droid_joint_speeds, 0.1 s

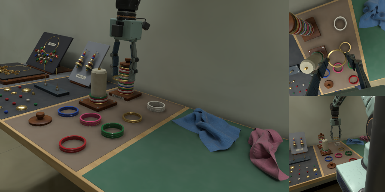R joints 15 42 19 83 -16 58 10, 601 -25 158, 0 -1 -100, -4 -100 1, 70. Torso joints 375. Base. Camera 14 -524 355, 78 53 -34, 59 -80 9

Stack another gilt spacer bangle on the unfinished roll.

[-0.36, -0.11, 0.03, -0.07, 0.04, 0.18, 0.34, 0.52, 0.000, 0.000, 0.000, 0.00]
